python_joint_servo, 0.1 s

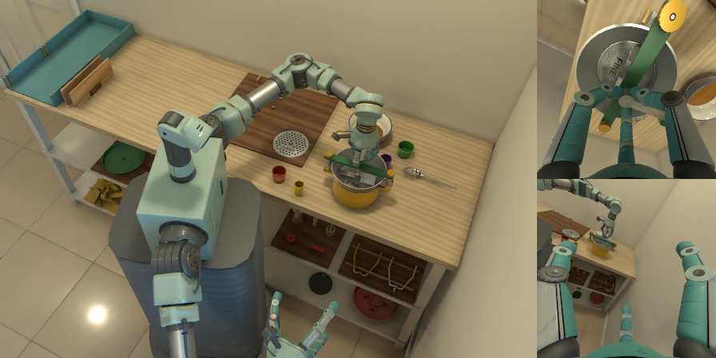R joints 23 61 30 108 -76 98 -148, 378 -344 397, 37 92 -10, 93 -37 -3, 142, tips 0 -82 147, 71 41 147, -71 41 147. L joints 100 52 -92 96 -122 116 136, 508 310 170, 1 0 -100, -64 77 0, 13, tips 0 14 144, 13 -6 144, -14 -8 145. Torso joints 351. Base. Camera 358 -790 1421, -9 62 -78, 99 12 -2
right.servo_j([0.399, 1.069, 0.521, 1.878, -1.329, 1.708, -2.579])
right.gripper.move(0.142)
right.move_thumb(0.000, -0.082, 0.147)
right.move_index(0.071, 0.041, 0.147)
right.move_middle(-0.071, 0.041, 0.147)
left.servo_j([1.750, 0.899, -1.609, 1.678, -2.137, 2.032, 2.367])
left.gripper.move(0.013)
left.move_thumb(0.000, 0.014, 0.144)
left.move_index(0.013, -0.006, 0.144)
left.move_middle(-0.014, -0.008, 0.145)
torso.move(0.351)
base.move(0.000, 0.000, 0.000)

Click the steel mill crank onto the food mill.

right.servo_j([0.405, 1.070, 0.512, 1.874, -1.329, 1.705, -2.580])
left.servo_j([1.726, 0.895, -1.612, 1.674, -2.139, 2.016, 2.374])
left.gripper.move(0.020)
left.move_thumb(0.000, -0.011, 0.129)
left.move_index(-0.020, 0.010, 0.119)
left.move_middle(0.018, 0.011, 0.119)
base.move(0.000, 0.000, -0.001)
